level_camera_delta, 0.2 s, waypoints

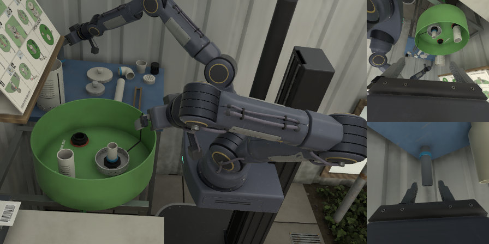R -414 834 1507, -70 61 37, -46 0 -89, 51. L 24 567 695, -27 73 63, -92 0 -39, 110. Base. Camera 1749, 8 63 77, 99 -13 0

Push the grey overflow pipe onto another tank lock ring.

R482518510500500500500 L499500500 B500500500
